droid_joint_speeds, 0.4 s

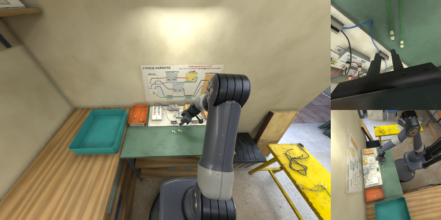R joints 6 44 90 33 45 82, 541 32 76, 14 36 -92, -93 36 0, 28. Torso joints 480. Base. Head 0 45. Camera 23 153 728, 71 0 -71, 0 -100 0

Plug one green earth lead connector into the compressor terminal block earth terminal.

[0.44, 0.15, 0.35, 1.37, 0.31, -1.49, 0.74, 0.000, 0.000, 0.000, 0.000, 0.00, 0.00]
